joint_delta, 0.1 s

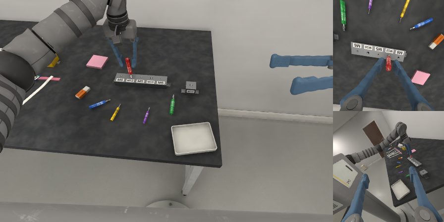R joints 14 38 24 119 -96 116 -57, 387 -248 295, 9 98 -19, 92 -15 -35, 124. L joints 74 25 -64 74 -157 131 172, 631 170 102, 0 0 -100, 6 100 0, 27. Camera 91 2 565, 56 2 -83, 3 -100 0

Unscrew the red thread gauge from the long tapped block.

L513506476500533477384500
